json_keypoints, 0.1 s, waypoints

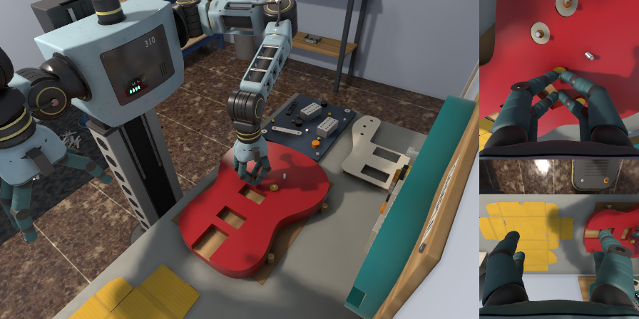R 354 -362 321, 0 0 -100, 0 100 0, 112, tips 19 -66 131, 19 66 131, -19 66 131, -19 -66 131. L 436 21 65, 7 -4 -100, 54 84 0, 3, tips 19 10 132, 19 -9 132, -19 -6 131, -19 6 131. Base. Camera 777 -415 684, -47 53 -71, 80 60 -7
{"right": {"points": [353.7, -361.9, 440.5, 353.5, -427.4, 320.4, 353.5, -295.7, 320.7], "thumb": [18.6, -65.9, 131.1], "index": [18.6, 65.8, 131.2], "middle": [-18.6, 65.7, 131.2], "ring": [-18.6, -65.8, 131.2]}, "left": {"points": [428.3, 26.5, 184.8, 442.8, 31.2, 65.2, 430.1, 11.5, 65.2], "thumb": [19.0, 10.3, 131.6], "index": [18.6, -9.3, 131.8], "middle": [-18.6, -6.5, 130.8], "ring": [-18.6, 5.6, 131.2]}, "base": [0.0, 0.0, 0.000]}

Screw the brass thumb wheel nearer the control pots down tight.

{"right": {"points": [354.3, -360.8, 440.7, 354.3, -426.6, 320.6, 354.3, -294.9, 320.7], "thumb": [18.6, -65.8, 131.2], "index": [18.6, 65.7, 131.2], "ring": [-18.6, -65.7, 131.2]}, "left": {"points": [423.7, 24.2, 181.2, 435.0, 16.5, 61.6, 415.4, 12.8, 61.6], "thumb": [19.0, -6.7, 122.8], "index": [18.6, 15.7, 117.1], "middle": [-18.6, 15.3, 117.3], "ring": [-18.6, -16.8, 116.7]}, "base": [-0.1, -0.6, 0.000]}
